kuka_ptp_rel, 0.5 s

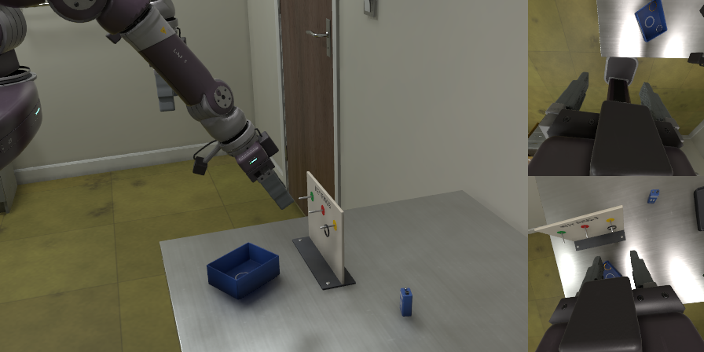R joints -16 36 55 53 -34 6 41, 594 -48 209, 50 9 -86, 14 -99 -2, 50. L joints -11 19 10 117 0 35 11, 396 123 360, 0 0 -100, 0 -100 0, 94. Torso joints 888. Camera 509 -1079 690, 5 92 -39, 100 -8 -6

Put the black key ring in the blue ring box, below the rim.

R: PTP_REL {A1 -0.31, A2 17.25, A3 6.39, A4 -30.96, A5 -7.88, A6 -0.11, A7 5.80}
L: PTP_REL {A1 -0.03, A2 -0.14, A3 0.04, A4 0.17, A5 -0.01, A6 -0.10, A7 0.04}
